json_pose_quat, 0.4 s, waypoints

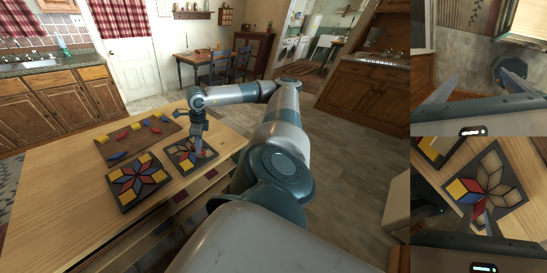R 364 -453 61, 0 0 -100, 42 -91 0, 33. L 377 438 258, 0 0 -100, 0 -100 0, 128. Base. Head -59 41. Camera 97 -72 539, 39 -64 -66, -85 -52 0
{"right": {"position": [0.364, -0.453, 0.061], "rotation": [0.000, 0.977, 0.214, -0.002], "gripper": 0.033}, "left": {"position": [0.377, 0.438, 0.258], "rotation": [0.000, 1.000, 0.001, -0.001], "gripper": 0.128}, "base": [0.000, 0.000, 0.000], "head": [-1.021, 0.714]}

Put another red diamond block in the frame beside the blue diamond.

{"right": {"position": [0.362, -0.452, 0.056], "rotation": [0.001, 0.977, 0.212, -0.002], "gripper": 0.024}, "left": {"position": [0.377, 0.439, 0.258]}}
